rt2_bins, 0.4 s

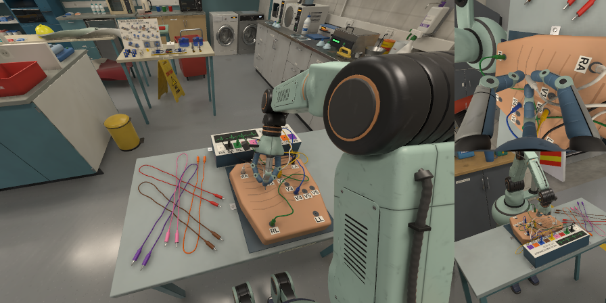R 347 -3 115, -52 22 -82, 77 -30 -57, 16, tips 0 -20 146, 13 2 145, -14 5 145. Base. Head -13 46. Camera 56 192 587, 68 -16 -72, -22 -97 0

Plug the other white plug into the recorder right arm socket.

0 139 124 124 139 158 129 228 128 128 128 128 128 128 128 128 128 128 128 128 128 128
